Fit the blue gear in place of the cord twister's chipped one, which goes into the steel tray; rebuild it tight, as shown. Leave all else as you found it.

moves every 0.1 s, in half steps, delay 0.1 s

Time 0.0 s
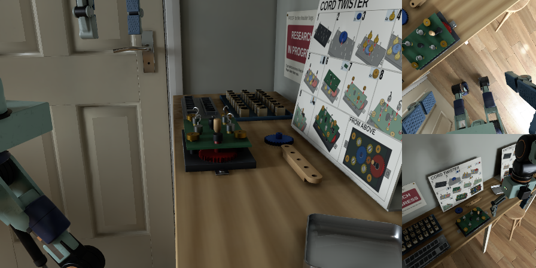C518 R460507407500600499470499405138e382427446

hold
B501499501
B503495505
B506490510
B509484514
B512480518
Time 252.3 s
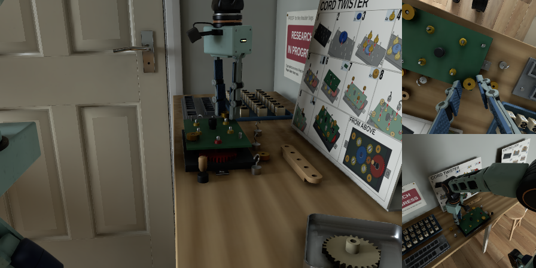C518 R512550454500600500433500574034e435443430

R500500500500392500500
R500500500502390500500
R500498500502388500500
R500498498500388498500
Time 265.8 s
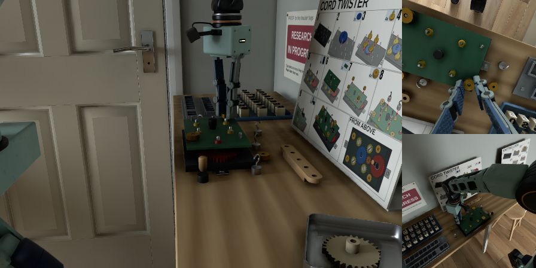C518 R511550453499600500438500579022e435443431

hold
hold
R500500500500498500512
hold
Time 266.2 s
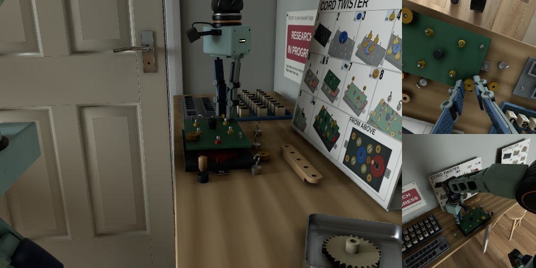C518 R511550453499600500438500579022e435443431

R500500500500500500500
hold
hold
R500500500500470500500
R502500500500424498500
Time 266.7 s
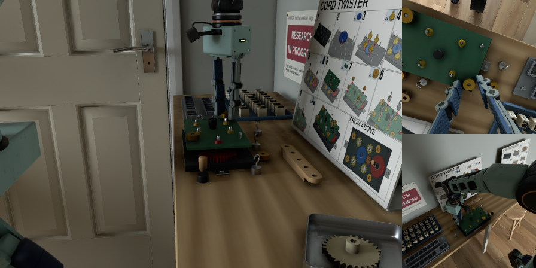C518 R511550453500600500438500579034e435443431

R504500500502396498500
R500500500500390500500
R500500500500390500500
R500500502500390500500
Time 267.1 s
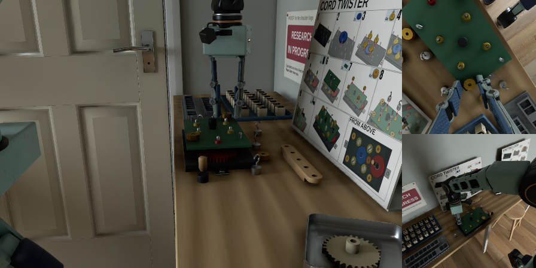C518 R511550453500600500402500521034e437442427

R500500500502388500500
R500498500502388500500
R500498498500390500500
R500500500500392500500
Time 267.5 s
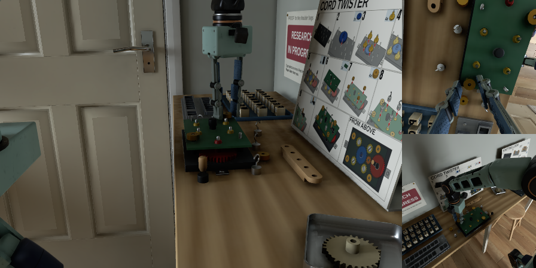C518 R511550454500600500420500440034e439442422

R500502502502388500500
R500500500502388500500
R498500500500388500500
R498500500500390498500
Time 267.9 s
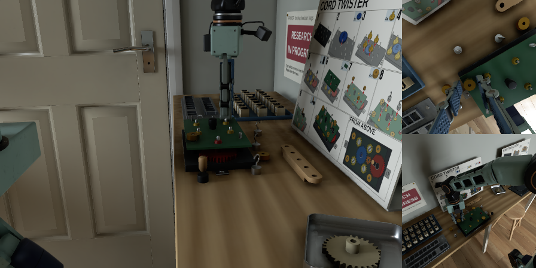C518 R511550454500600500491500400034e441442417

R500500500502390500500
R500500500502388500500
R500502500500388500500
R500500500500390500500
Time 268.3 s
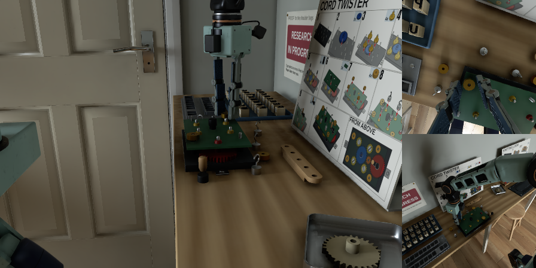C518 R511550454500600500569500427034e443442412

R500500500500388500500
R500500500502392500500
R500500500502390500500
R500500500500386498500
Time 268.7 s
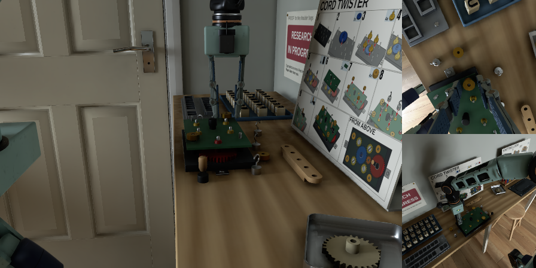C518 R511550454500600500600500502034e446444407

R500500500500388498500
R498502500500390500500
R500502500502390500500
R500500500502390500479
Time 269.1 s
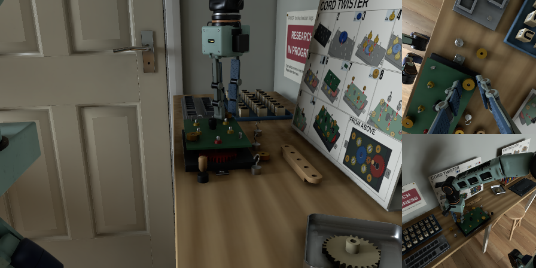C518 R511550454501600500564500577034e449445402

R498500500500420500500
R500500500500462500500
R500500500
hold
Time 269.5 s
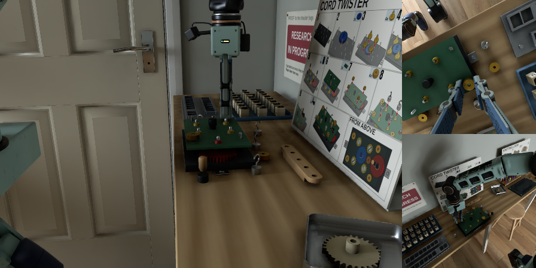C518 R511550453500600500511500599023e451447398

hold
hold
R500500502500530500500
R500500502500576500500
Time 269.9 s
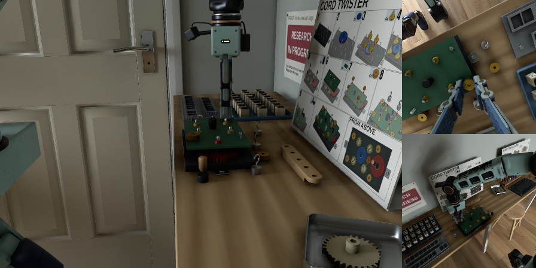C518 R511550453500600500511500599022e451447398

R500500500500604500500
R500500500500612500500
R500500500498610500500
R500500500498610502500
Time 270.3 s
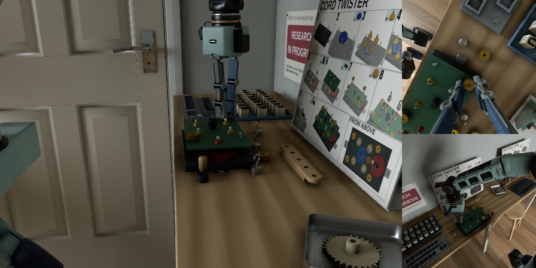C518 R511550453501600500572499569022e448445403

R500500500500612502500
R500500500498610502500
R500500500498610502500
R500500500498612500500
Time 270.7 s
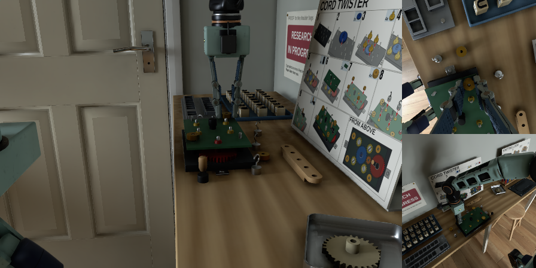C518 R511550454500600500600500493022e445443408

R500500500500610500500
R500500500500612502500
R500500500500610502500
R500500500498610500500
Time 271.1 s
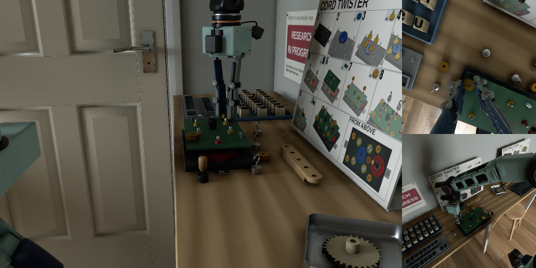C518 R511550453500600500552500415022e442442415

R500500500498612500500
R500500500500612500500
R502500500500614500500
R502500500500610502500
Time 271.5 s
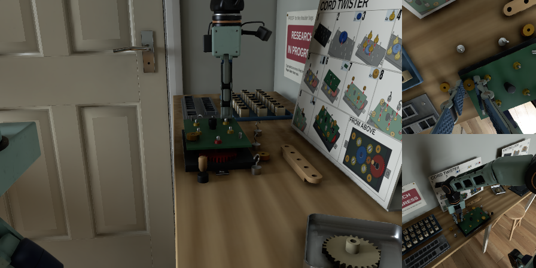C518 R511550453500600500480500402022e440442419

R502500502500612502500
R502500502498610500500e494500517
R502500502498612500500
R502500502500610500500
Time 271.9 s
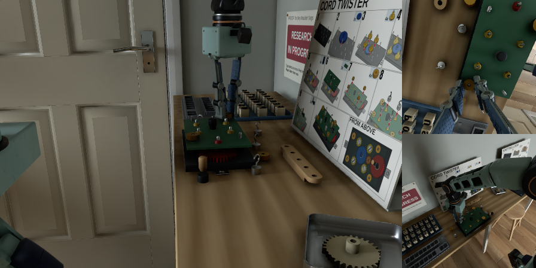C518 R511550453500600500413500450022e439442423

R502500502500610500500
R502500502500610500500
R502500502500610500500
R504500502500610502500
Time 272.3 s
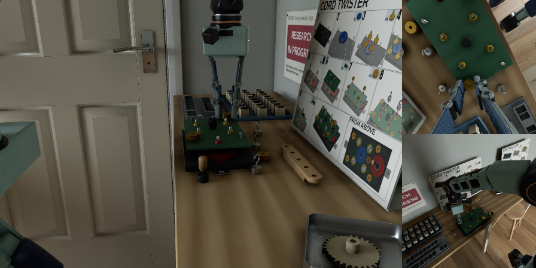C518 R511550453500600501405500531022e436442427

R504500502500582502500
R504500502500538500500
hold
hold
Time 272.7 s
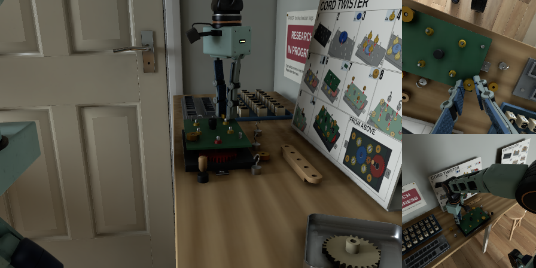C518 R511550453500600500438499579022e435443431

R500500500500500500500
hold
hold
hold
R500500500500498500512
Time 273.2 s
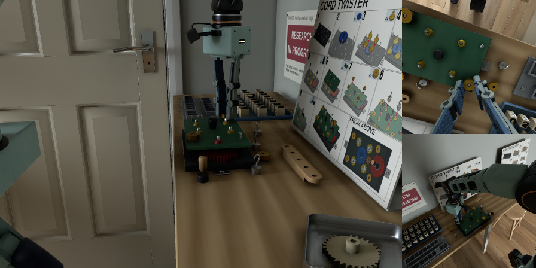C518 R511550453500600500439499579022e435443431

hold
R500500500500500500500
hold
R500500500500494500500
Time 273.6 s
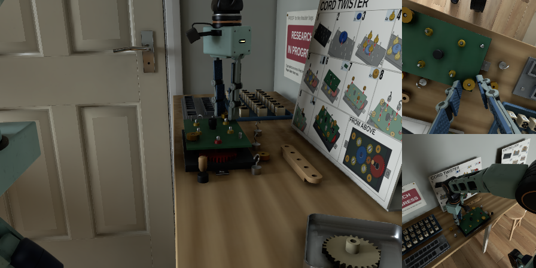C518 R511550453500600500438499579034e435443431

R502500500500460498500
R502500500500420498500
R500500500500400500500
R502500502500396500500
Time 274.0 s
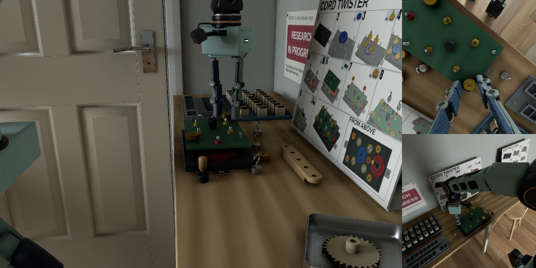C518 R511550453500600500412500548034e435442429

R500500500500398500500
R500500500502396500500
R500500500502398500500
R500500500500398500500
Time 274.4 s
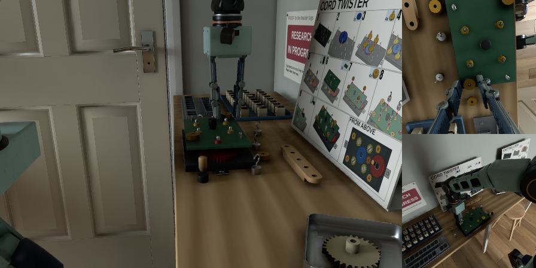C518 R511551454500600500404500471034e438442425

R500498500500398500500
R500500500500398500500
R500500500502398500500
R500500500502398500500
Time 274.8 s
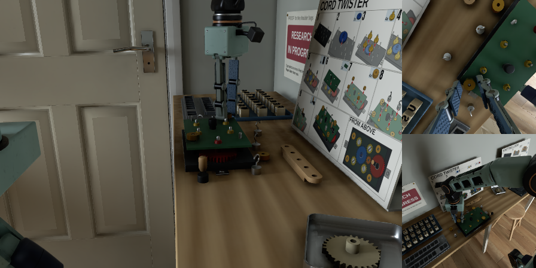C518 R511550454500600500452499412034e440442420

R500500500500396500500
R500500500500396498500
R500500500502398500500
R500500500502398500500
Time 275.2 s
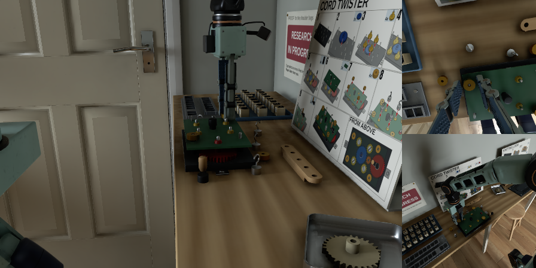C518 R511550454500600500528500404034e442442416

R500500500500396500500
R498500500500396500500
R500500500500396500500
R500502500500402500500
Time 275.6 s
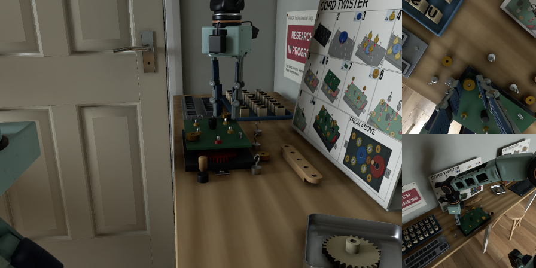C518 R511550454500600500588500452034e444443411

R500500500500436500500
R500500500500476500500
hold
R500500500502502500480
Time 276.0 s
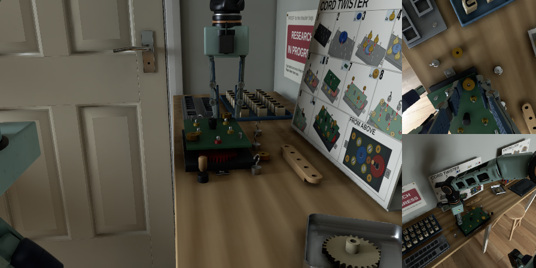C518 R511550454500600499599500489034e446443409

hold
R500500500500500500500
hold
hold
